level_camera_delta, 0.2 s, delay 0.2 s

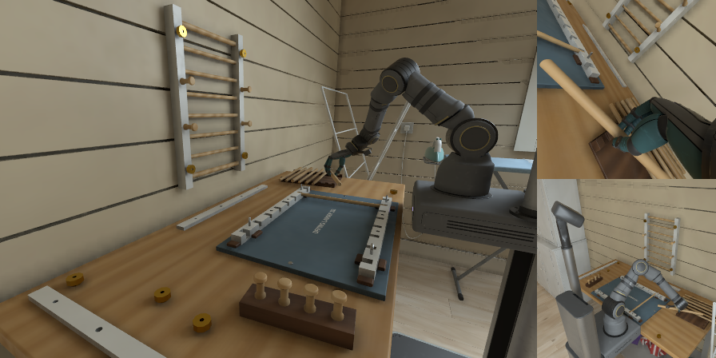R 275 251 1096, -20 98 2, -98 -20 8, 11, tips 13 27 105, 18 50 105, 4 51 105. Base. Camera 309, 0 24 97, 100 0 0

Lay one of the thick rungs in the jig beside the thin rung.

R493498398502426488489t501514496i499490497m500496499 B500500500
